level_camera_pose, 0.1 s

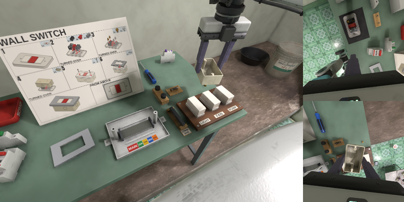R 208 310 439, 0 100 0, 100 0 4, 65. L -400 309 11, 0 100 0, -28 0 96, 0. Base. Head -29 48. Camera 456, 0 74 67, 100 0 0
R552578360500600500600500504065 L400577253500600500472500596000 B500500500 E500500

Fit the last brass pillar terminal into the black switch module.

R552578360500600500600500504060 B500500451
